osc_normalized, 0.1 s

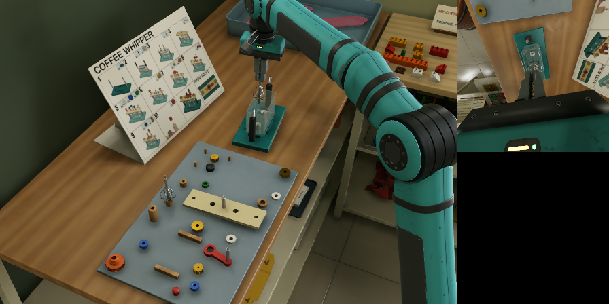R 484 -659 202, 0 -2 -100, 98 -22 1, 4. Camera 458 527 980, 7 -74 -67, -100 -10 1

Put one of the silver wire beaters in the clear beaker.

[0.000, 0.001, -0.031, 0.000, 0.000, 0.000, 1.00]
